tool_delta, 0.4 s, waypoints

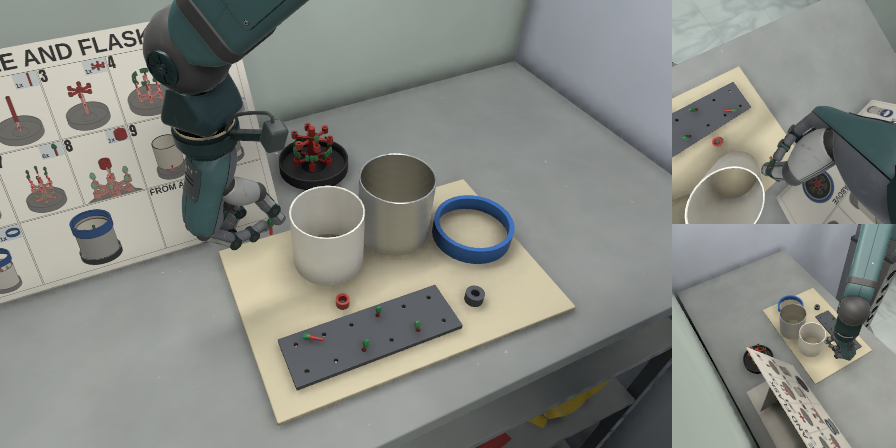R -94 461 443, 49 80 35, -66 60 -46, 2, tips 22 24 125, 20 41 114, 6 40 64. Base. Camera 573, 0 72 70, 100 1 0

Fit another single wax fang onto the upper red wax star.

R455464513499549566498t500502500i500499499m500500500 B500500500
